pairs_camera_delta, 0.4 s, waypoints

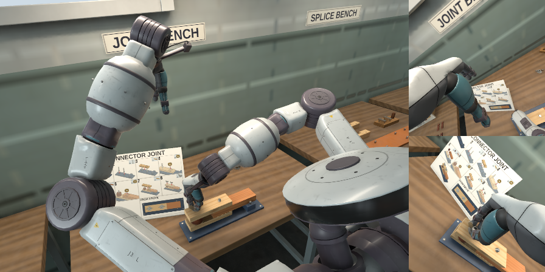R -35 270 1002, 8 88 47, -57 -35 75, 10, tips 22 40 153, 34 69 155, 9 70 153. L -155 -113 852, 7 88 47, 45 40 -80, 119, tips 21 14 152, 30 -130 154, 6 -130 154. Base. Camera 1702, -7 -88 -48

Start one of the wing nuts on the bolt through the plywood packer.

R: position x=-1 y=-8 z=-4 rotation rx=-1.9 ry=-23.6 rz=-11.8 grip=-10 thumb thumb_x=+0 thumb_y=+13 thumb_z=-3 index index_x=-3 index_y=-9 index_z=-2 middle middle_x=-1 middle_y=-4 middle_z=-2 | L: position x=+0 y=+0 z=+0 rotation rx=+0.1 ry=-0.1 rz=+0.2 | base forward=+0 left=+0 turn_left=+0.0
